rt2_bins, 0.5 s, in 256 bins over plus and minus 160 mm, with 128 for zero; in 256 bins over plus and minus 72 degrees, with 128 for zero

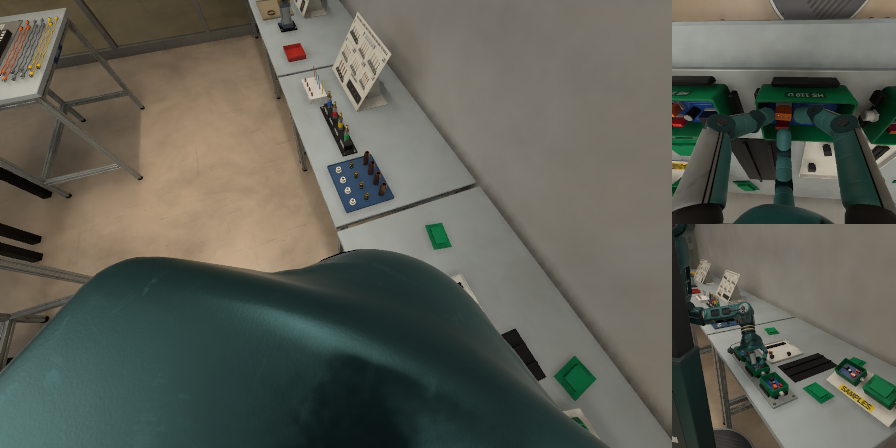R 94 -280 55, 11 -19 -97, 97 25 6, 23, tips 0 -22 152, 19 11 152, -13 8 149. Base. Camera 86 27 859, 39 19 -90, 43 -90 0

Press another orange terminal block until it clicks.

0 128 128 134 128 128 128 210 128 128 128 128 128 128 124 130 130 128 128 128
